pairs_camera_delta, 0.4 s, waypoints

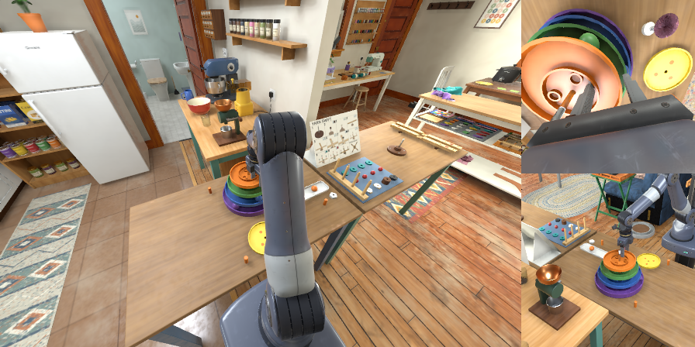R -16 31 824, 0 75 67, 61 53 -59, 55. Base. Head -30 42. Camera 749, 0 -74 -67

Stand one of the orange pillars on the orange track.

position x=-3 y=+2 z=-42 rotation rx=-1.4 ry=-1.1 rz=+1.2 grip=-26 | base forward=+0 left=+0 turn_left=+0.0
